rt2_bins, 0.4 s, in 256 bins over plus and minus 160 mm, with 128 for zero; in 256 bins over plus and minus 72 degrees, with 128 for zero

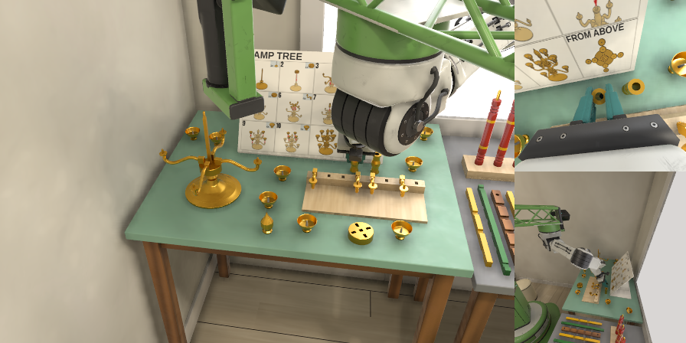R 688 -270 47, 41 -35 -84, -65 -76 0, 21. Base. Camera -120 425 765, 73 -36 -59, -47 -88 -4

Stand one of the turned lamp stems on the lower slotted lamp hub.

0 139 164 174 128 128 128 254 128 128 128
